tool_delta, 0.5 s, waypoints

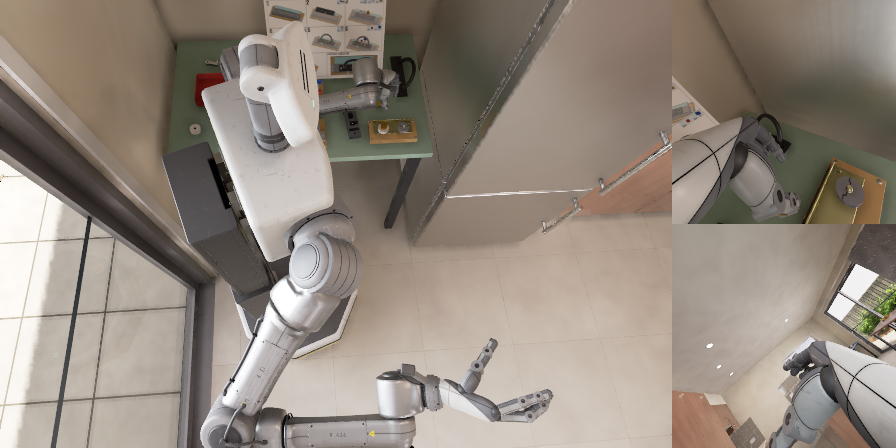R 352 793 24, 79 -14 60, 52 -37 -77, 104, tips 9 -10 133, 25 112 135, 7 113 135, -11 113 131. L 219 1167 917, 20 97 -14, -48 -3 -88, 30, tips 13 -19 134, 16 -82 135, 7 -47 75, -11 -43 69. Base. Camera 1263, 2 93 36, 100 -2 0

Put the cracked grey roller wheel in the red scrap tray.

R499501500 L560533552492527529501t500501500i500499500m500500504r500500503 B500500500
